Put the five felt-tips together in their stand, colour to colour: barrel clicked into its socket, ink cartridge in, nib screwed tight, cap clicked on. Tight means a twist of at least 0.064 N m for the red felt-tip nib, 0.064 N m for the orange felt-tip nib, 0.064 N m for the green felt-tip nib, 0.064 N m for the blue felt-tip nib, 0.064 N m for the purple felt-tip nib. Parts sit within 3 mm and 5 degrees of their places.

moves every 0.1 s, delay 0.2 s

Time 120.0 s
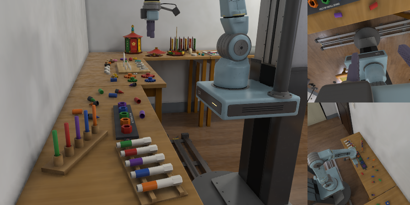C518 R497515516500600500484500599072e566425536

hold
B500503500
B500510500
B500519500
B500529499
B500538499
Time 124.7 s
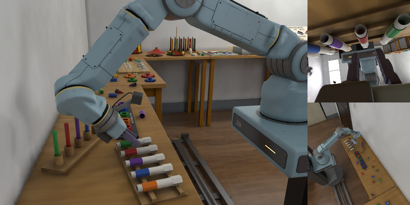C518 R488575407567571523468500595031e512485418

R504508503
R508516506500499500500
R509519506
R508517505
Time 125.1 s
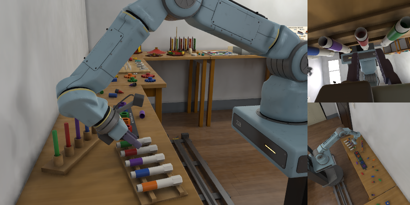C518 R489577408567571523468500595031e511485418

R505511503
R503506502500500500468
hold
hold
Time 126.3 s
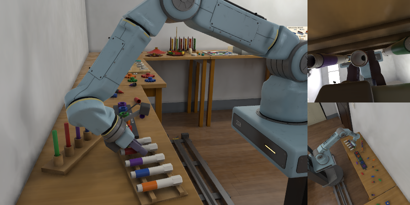C518 R492581410566571523467500594016e511487418

R493476515491494522500
R491479518489494526500
R490482522487494527500e528453537
R488484524486493528500e526460550
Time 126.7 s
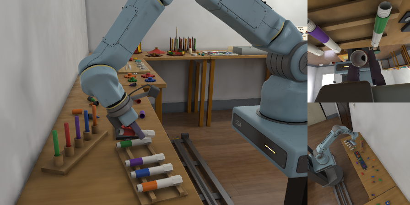C518 R490571415544588519461500592016e519470423

R487486526486493528500e525468555
R488488524485493527500e524475551
R488490523485493525500e522482545
R488492523485494523500e517489543
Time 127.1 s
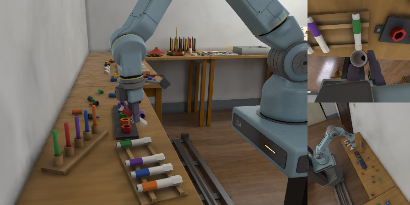C518 R485564427498600498450500587016e533450448

R489493522485494522500e513496548
R490495522486495520500e509504553
R490498521487495518500e507513559
R490500520487495518500e506521562
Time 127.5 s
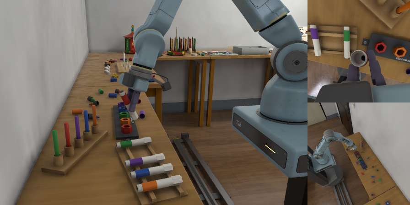C518 R481561437467591477443500582016e539447468

R491506519487495517500e503529562
R492514518487496516500e499538560
R494518511491497510500e494533540
R498516504496499504500e492520515
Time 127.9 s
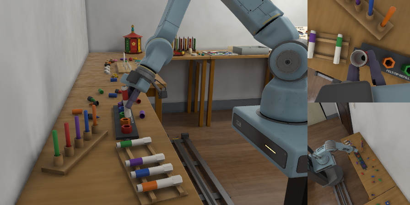C518 R477563444450577460437500578016e541454488

R500510500e493508502
R500505500e497503499
hold
hold
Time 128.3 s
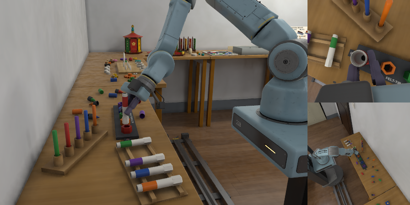C518 R477568446445570455436500577016e539464499

hold
R501502501500499500500
R501504501
R501506501500499500500
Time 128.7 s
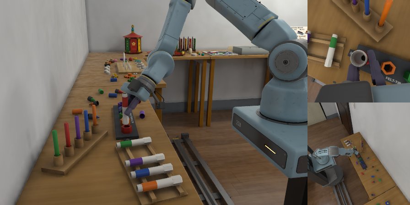C518 R477568446446571455436500577016e539464498

R501506500
R500506500
R500505500
R500505501
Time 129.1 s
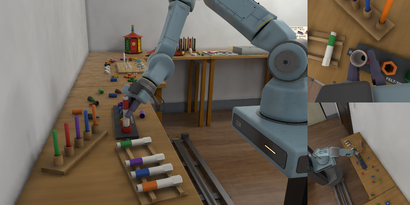C518 R477571447446571454435500576016e538466500

R500506500
R500506500
R499508500
R499509500
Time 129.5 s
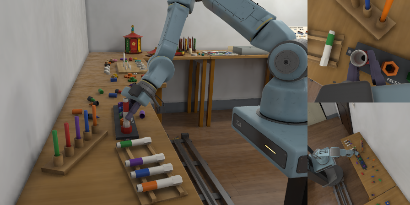C518 R477573447446570454435500576016e536468499

R500508500
R500508500
R499510500
R499512500
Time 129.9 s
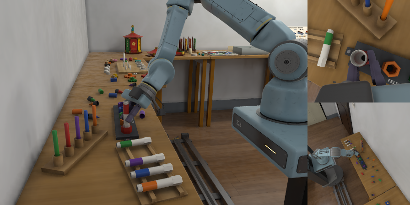C518 R477575447445570454435499576016e535469500

R499513500
hold
hold
R499505500
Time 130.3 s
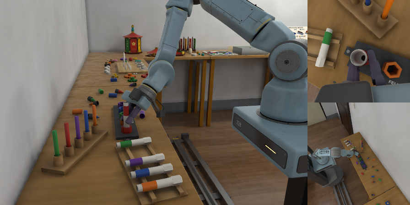C518 R477576447445570454435499576016e534470500

R499501500500500498514
hold
hold
hold
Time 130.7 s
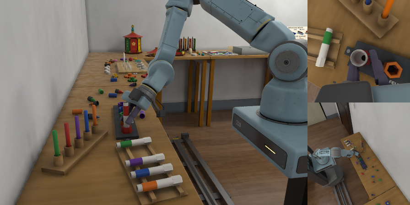C518 R477576447446571454435500576025e534470500

R500499501
R504495503
R509489505
R514480506501501500500
R518473505502501498500
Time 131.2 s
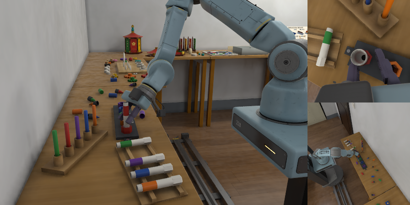C518 R478575447447571454435500576031e537468500

R525471496506502492500
R531473486510504487500
R530481476512504486500
R527488474512504485500
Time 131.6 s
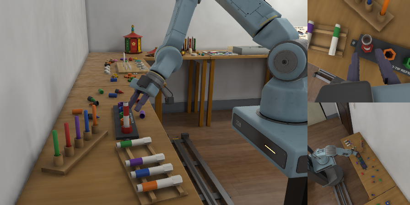C518 R486565448449575458437500577031e545456496

R523491473511504485500
R520493471510504486500
R518495471509503487500
R516496471509503487500e503492459
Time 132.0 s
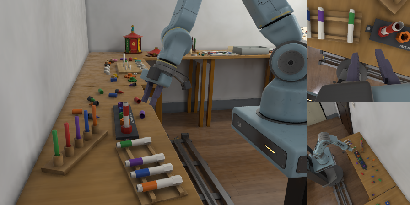C518 R499557436467592477443500582031e551438463

R516496465511504484500e498498462
R516498457513505481500e490504462
R514500451513506479500e481512462
R511501449513506479500e474519464
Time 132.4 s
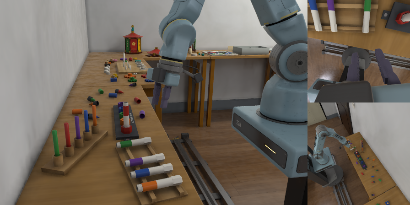C518 R505556424484598490447500585031e551437450

R507503450512506478500e469525462
R503505451511506478500
R499507453510506478500
R495510455510506479500
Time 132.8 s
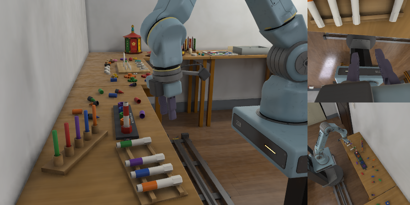C518 R509556402516598509455500589031e541444433

R491514457509505479500
R488517461508505479500
R486523469507505482500
R486530477505504486500
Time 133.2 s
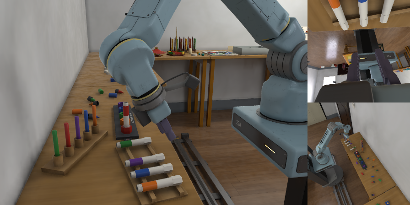C518 R507560382547586520462500592031e526463417

R490528486503503490500
R495522494
R498512499
R499504500500500500500
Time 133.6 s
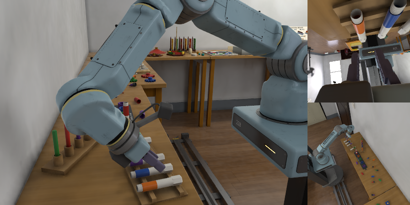C518 R501571371566571523467500595031e515487406

hold
hold
R504509503
R508518505
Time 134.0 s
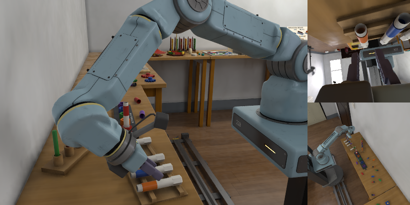C518 R501574371567571523468500595031e514491405

R509520506
R508517505
R505512503
R502506501500499500469
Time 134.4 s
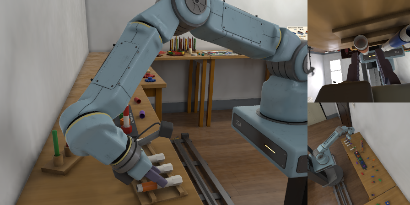C518 R504581373567571523468500595031e513493405

hold
R500500500500500500500
hold
hold
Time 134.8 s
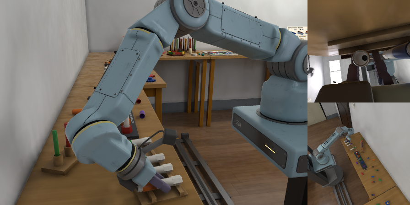C518 R505584373567571524467500594018e513493405

hold
R500499500
R500493500
R501485502
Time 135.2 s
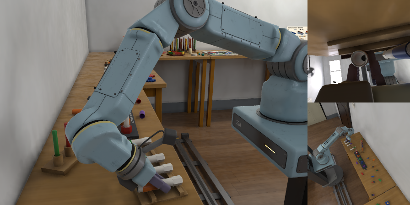C518 R505584373567571523467500594016e513493405

R506476509499499503500
R510471519497498507500
R511471530495497513500
R510476537494496517500e524442533
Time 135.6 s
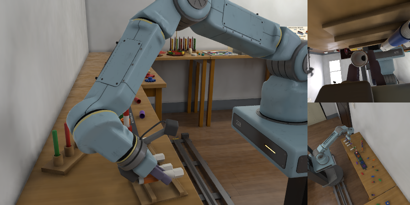C518 R506578375565572523467500594016e515487407

R507480542493495519500
R503482545491495520500
R499484548490495520500
R495486549490494521500
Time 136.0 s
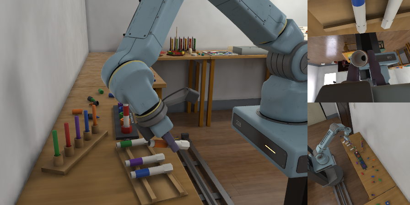C518 R511566393542589518461500592016e529457425

R491488550490494521500
R487489551489495521500
R483490550488495521500
R481491548488494521500
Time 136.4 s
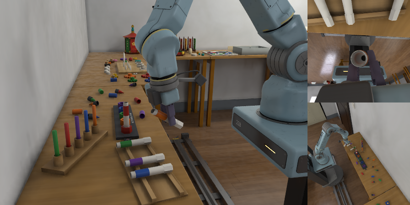C518 R509560412515599507454500589016e540444437

R481494540490495518500
R481496532491496514500
R482497528492497513500
R482498527491497512500
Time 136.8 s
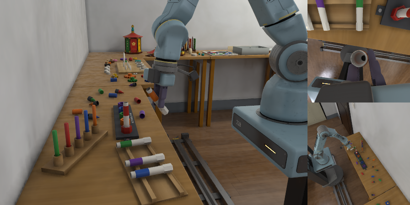C518 R501557434482598489446500584016e550438459

R481499526491497512500
R478500527491497512500
R477501527491497513500
R473504528489496514500
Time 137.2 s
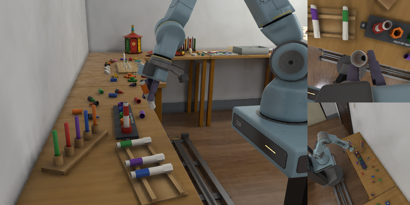C518 R494556444468592477443500582016e551441474

R469508529488496515500
R469514527489497513500
R473523520492498510500
R482525511496499506500
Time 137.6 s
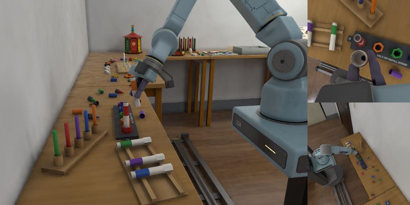C518 R482558456452579462438500579016e553455502

R492522504
R498513500500500500500
hold
R500501500
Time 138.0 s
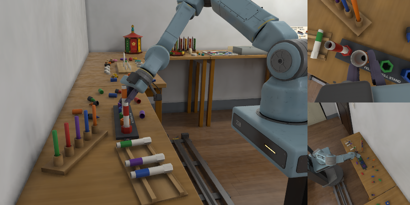C518 R474567462445571455436500577016e549472516

hold
hold
R501502500
R501504499500499500500
R501505499
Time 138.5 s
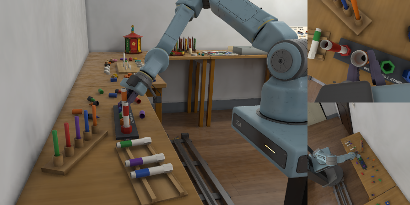C518 R474568462446571455437500577016e548473516

R500505499499499501500
R500506499
R500506500500500500500
R500506500
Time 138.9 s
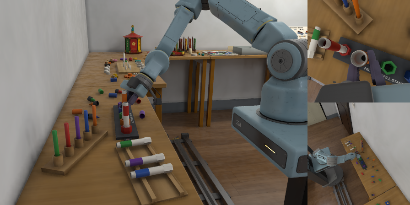C518 R475570461446570454436500576016e548475517

R500506500
R500506500
R500507500
R500508500
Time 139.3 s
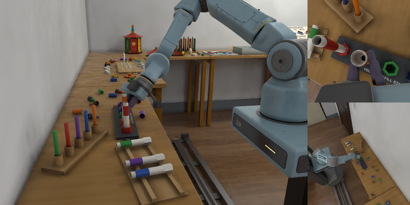C518 R475573462445570454435499576016e546477517

R500508500
R500508500
R500510500
R500512500
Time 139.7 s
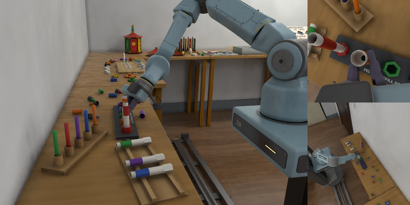C518 R475574462445570454435499576016e546477517

R500513500
R499512500
R500510500
hold
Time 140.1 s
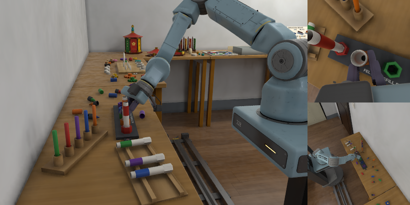C518 R475576462445570454435499576017e545479517

hold
R500506500
R500502500500500498514
R500501500
hold
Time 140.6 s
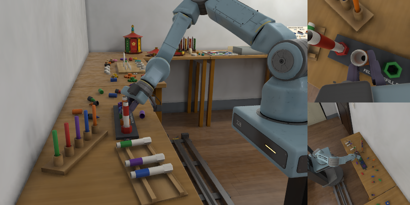C518 R475576462445570454435499576016e545479517

hold
R500499501
R504495503
R510489505
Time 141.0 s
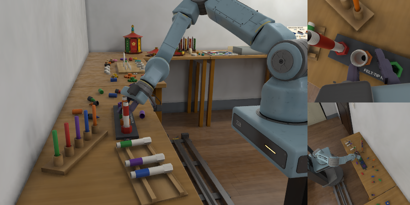C518 R475576462446571454435500576031e545479517

R514481505501501499500
R516477504503501496500
R519478499507502491500
R523481493510504487500
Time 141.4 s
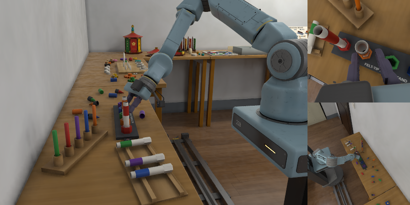C518 R479570463446572456436500577031e552470516

R524484487512505484500
R525487483514505482500
R525490478514505481500e494463430
R522493472514506480500e492476439
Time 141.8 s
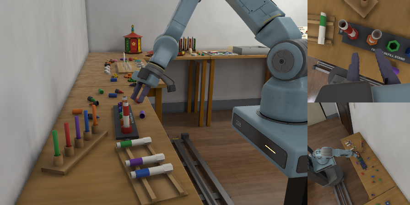C518 R488562461458585468440500580031e552453499

R517496468515507478500e486489449
R510499464515507477500e479501456
R502501462514507477500e469512461
R495505460514507476500e460522464
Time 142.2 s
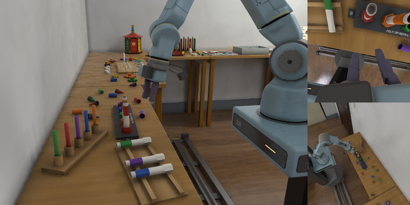C518 R497559449484598490448501585031e548442473

R489508462513506476500
R485511466512506476500
R481513470511507476500
R480517474510506477500
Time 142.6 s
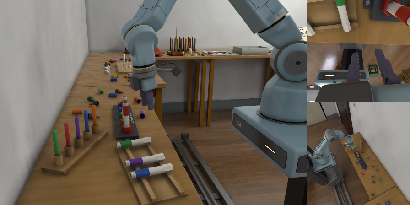C518 R495561433519598509457500590031e533450457

R481521480508506479500
R485522486506505483500
R490521492504503490500
R496516496502501496500
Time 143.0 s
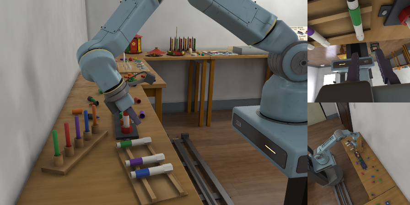C518 R486569421554582519466500594031e511477441

R499508500
hold
hold
hold
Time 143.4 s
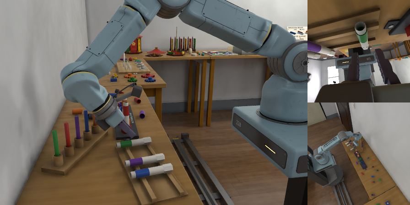C518 R484574420560578521468500595031e509482439

R503509502
R507518504499500500500
R508521505
R507518504
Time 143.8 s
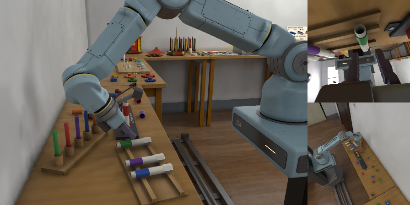C518 R485577420559578521467500595031e508483440

R505512503
R502506502500500500469
hold
R500501500
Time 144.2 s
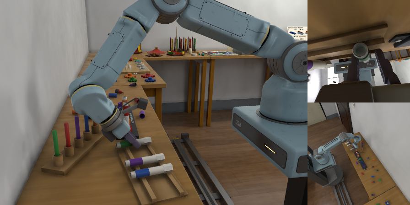C518 R488583422559578520468500595031e507486441

hold
hold
hold
R500500500
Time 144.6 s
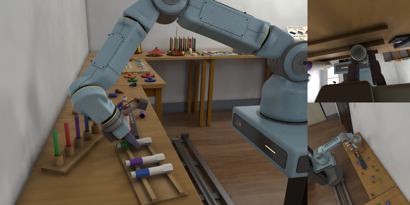C518 R488584422559578520468500595017e507486441

R500494500
R501487501500499501500e504490504
R505477505499498504500
R510472510497498508500
